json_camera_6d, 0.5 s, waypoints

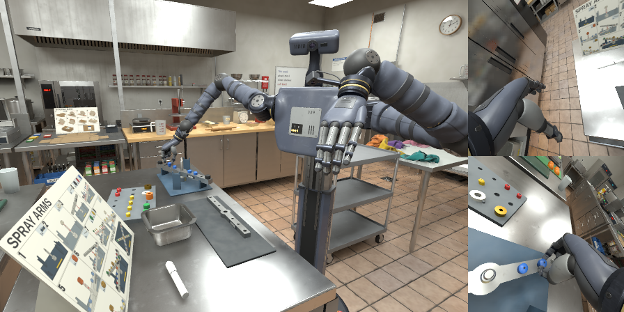R -359 36 1407, 0 97 26, -98 5 -20, 6, tips 16 32 124, 16 60 125, 7 45 63, -10 43 56, -22 42 51. L 205 9 538, 0 97 26, 60 -21 77, 96, tips 15 12 123, 21 -106 124, 4 -106 125, -13 -107 122, -28 -104 102. Base. Camera 1392, 1 -97 -26
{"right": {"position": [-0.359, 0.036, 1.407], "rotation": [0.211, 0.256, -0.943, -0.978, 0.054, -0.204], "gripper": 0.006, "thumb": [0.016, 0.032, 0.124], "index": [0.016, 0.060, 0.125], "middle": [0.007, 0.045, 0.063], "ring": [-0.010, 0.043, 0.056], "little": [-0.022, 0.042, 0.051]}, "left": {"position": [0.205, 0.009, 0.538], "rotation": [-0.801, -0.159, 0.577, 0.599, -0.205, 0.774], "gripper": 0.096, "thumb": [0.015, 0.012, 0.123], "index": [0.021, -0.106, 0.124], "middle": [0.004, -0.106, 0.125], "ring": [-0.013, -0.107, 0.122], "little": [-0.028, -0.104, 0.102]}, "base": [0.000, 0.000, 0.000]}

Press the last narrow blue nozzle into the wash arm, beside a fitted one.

{"right": {"position": [-0.359, 0.038, 1.408], "rotation": [0.210, 0.256, -0.944, -0.978, 0.055, -0.203], "gripper": 0.000, "thumb": [0.017, 0.045, 0.119], "index": [0.018, 0.047, 0.120], "middle": [0.007, 0.045, 0.063], "ring": [-0.010, 0.044, 0.055], "little": [-0.021, 0.042, 0.051]}, "left": {"position": [0.205, 0.009, 0.538], "rotation": [-0.801, -0.159, 0.577, 0.599, -0.205, 0.774], "gripper": 0.096, "thumb": [0.015, 0.012, 0.123], "index": [0.021, -0.106, 0.124], "middle": [0.004, -0.106, 0.125], "ring": [-0.013, -0.107, 0.122], "little": [-0.028, -0.104, 0.102]}, "base": [0.000, 0.000, 0.000]}
